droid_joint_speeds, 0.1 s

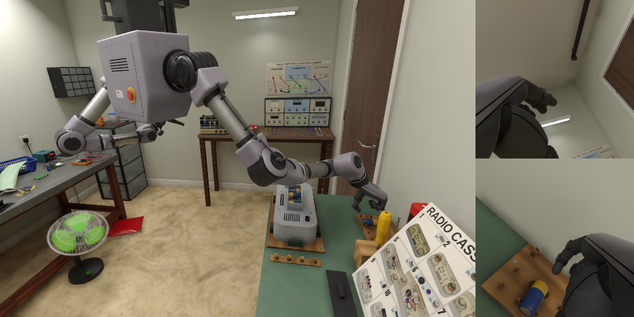R joints 3 39 72 11 -53 53, 445 -644 77, 1 1 -100, 62 -79 0, 37, tips 15 11 115, 24 82 116, 5 43 74, -11 40 66, -27 38 60. L joints -52 10 140 10 30 0, 311 270 381, 98 -14 -16, -17 -4 -98, 96, tips 15 12 123, 26 -105 124, 5 -106 125, -16 -106 122, -40 -102 103. Torso joints 587. Base. Camera -431 -802 590, 69 63 -35, 67 -74 -4

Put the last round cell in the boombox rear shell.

[0.43, -0.26, -0.58, -0.51, -0.16, 0.42, 0.61, 0.000, 0.000, 0.000, 0.000, 0.000, 0.000, 0.000, 0.000, 0.000, 0.000, 0.000, 0.000, 0.000, 0.000, 0.000, 0.01, 0.00, 0.00, 0.00, 0.00, 0.00, 0.00, 0.000, 0.000, 0.000, 0.000, 0.000, 0.000, 0.000, 0.000, 0.000, 0.000, 0.000, 0.000, 0.000, 0.000, 0.000, 0.000, 0.000, 0.000, 0.00]
